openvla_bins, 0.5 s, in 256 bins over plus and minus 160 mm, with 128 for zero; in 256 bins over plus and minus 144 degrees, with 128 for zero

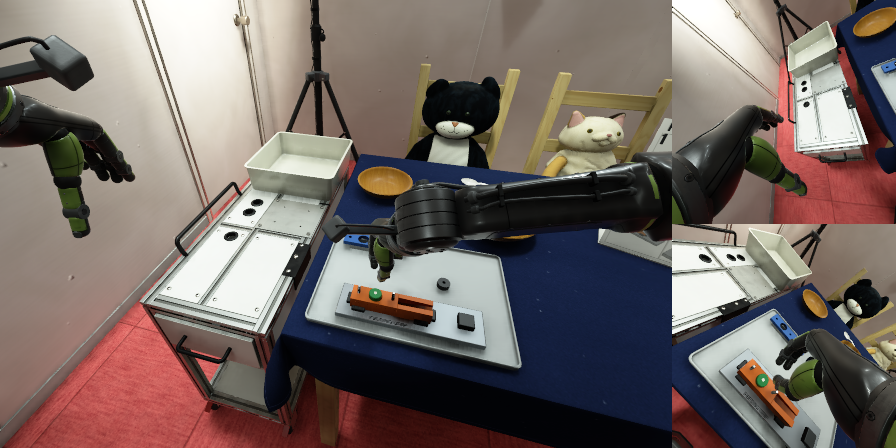R 79 80 546, -1 77 63, -5 -63 77, 14, tips 15 33 123, 23 62 125, 6 63 125, -10 40 65, -21 39 59. L -293 -34 389, 0 77 63, 12 63 -77, 96, tips 15 12 123, 21 -106 124, 4 -106 125, -13 -107 122, -28 -104 102. Base. Camera 516, 0 -77 -63

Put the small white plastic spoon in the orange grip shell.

126 128 127 128 128 128 44 128 126 129 128 129 128 128 128 128 128 128 129 128 128 128 126 129 127 128 128 128 255 128 128 128 128 128 128 128 128 128 128 128 128 128 128 128 133 117 129
